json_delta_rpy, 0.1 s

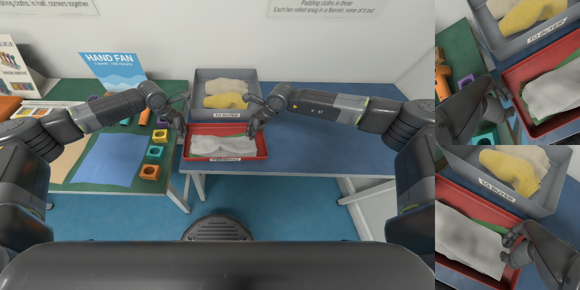R 479 -144 838, -44 21 -87, 89 0 -45, 16, tips 15 31 124, 24 62 125, 6 63 125, -10 40 66, -22 40 59. L 481 152 843, -45 -21 -87, -89 0 46, 16, tips 15 -31 124, 24 -62 125, 6 -63 125, -10 -40 66, -21 -39 59. Base. Head 0 55. Camera 81 0 1379, 54 0 -84, 0 -100 0

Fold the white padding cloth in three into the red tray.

{"right": {"position": {"x": 0.0, "y": -3.3, "z": 0.5}}, "left": {"position": {"x": -0.6, "y": 0.5, "z": 2.7}}}
